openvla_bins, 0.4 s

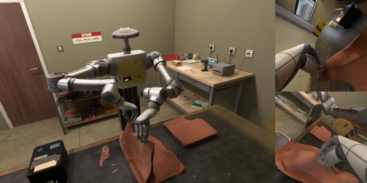R -43 174 906, 2 92 40, 94 -16 31, 0, tips 18 46 133, 26 60 136, 7 59 135, -11 54 131. L 34 229 726, 13 99 -4, 85 -9 52, 0, tips 18 -46 132, 25 -60 135, 6 -59 134, -11 -56 131. Base. Camera 768, -8 -90 -42

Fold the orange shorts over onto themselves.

96 124 115 132 135 120 0 128 129 127 128 128 128 128 128 128 128 127 128 93 123 112 129 124 114 0 128 128 128 128 128 128 128 128 128 128 128 128 128 128 128
